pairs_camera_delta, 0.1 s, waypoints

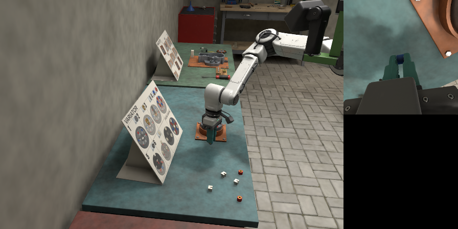R 178 112 1421, -1 89 45, 55 -37 75, 13. Base. Camera 799, 1 -89 -46

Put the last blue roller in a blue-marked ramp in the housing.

position x=+0 y=-59 z=-22 rotation rx=-0.1 ry=-0.4 rz=-0.9 grip=-13 | base forward=+0 left=+0 turn_left=+0.0
